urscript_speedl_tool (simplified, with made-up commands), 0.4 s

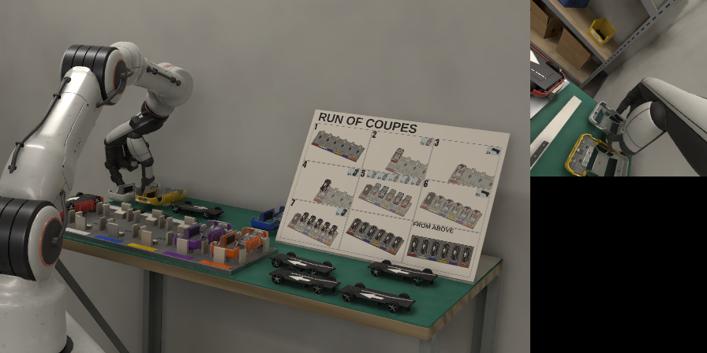R -297 466 1988, 11 98 18, -85 0 53, 35, tips 21 26 177, 21 103 178, 9 62 105, -14 57 93, -30 55 85. Base. Camera 497, 1 21 98, 100 -5 0

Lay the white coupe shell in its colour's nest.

speedl(in_tool([-0.001, -0.001, -0.008, 0.00, 0.00, 0.00]), a=5)
rq_move(225)
set_thumb([0.001, 0.039, -0.006])
set_index([0.006, -0.042, -0.008])
set_middle([0.000, 0.000, -0.019])
set_ring([0.001, 0.000, -0.016])
set_little([0.001, 0.001, -0.015])
set_base([0.000, 0.000, 0.000])
